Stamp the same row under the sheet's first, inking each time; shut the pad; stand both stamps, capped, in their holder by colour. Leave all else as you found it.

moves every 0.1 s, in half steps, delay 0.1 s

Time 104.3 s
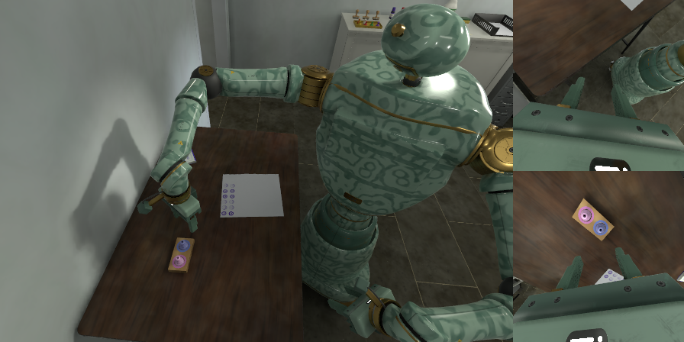C547 R454669353499600499424499565060e468596422 L559680307465578551582499557050e648644296

hold
hold
hold
hold
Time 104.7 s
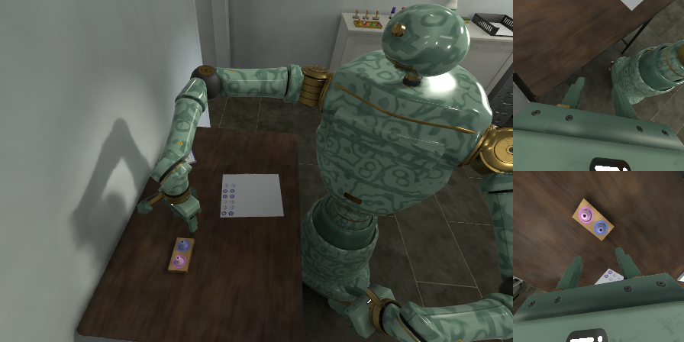C547 R454669353499600499424500565060e468596422 L559680307465578551582499557050e648644296

hold
hold
hold
hold
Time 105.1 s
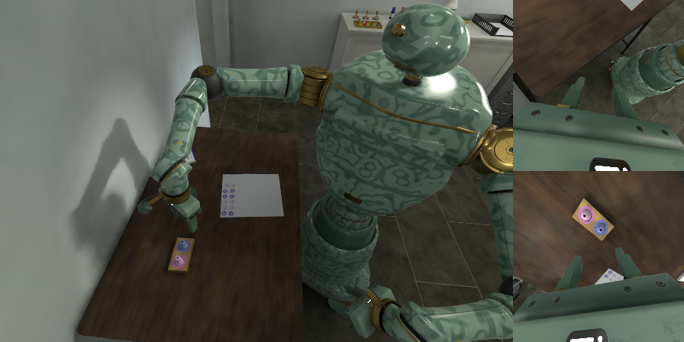C547 R454669353499600499424500565060e468596422 L559680307465578551582499557050e648644296

done
